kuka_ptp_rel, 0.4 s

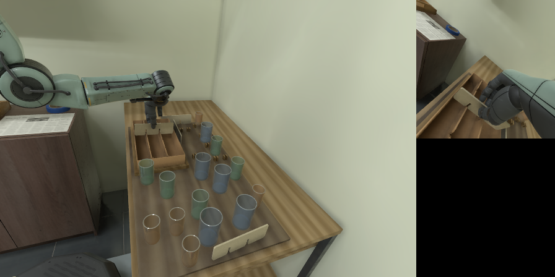R joints 37 12 80 41 -82 -80, 550 -179 914, 8 4 -100, 76 64 9, 10, tips 19 41 148, 31 71 150, 8 69 150, -13 48 80. Torso joints 831. Base. Camera -159 -619 1331, 84 21 -50, 30 -95 10

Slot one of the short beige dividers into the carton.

PTP_REL {A1 0.01, A2 -0.15, A3 0.18, A4 0.00, A5 -0.02, A6 0.01}
GRIP(0.0)
SET_thumb({thumb_x 0.2, thumb_y 6.0, thumb_z 0.6})
SET_index({index_x 0.1, index_y -7.4, index_z -0.1})
SET_middle({middle_x 0.0, middle_y -6.0, middle_z 0.2})
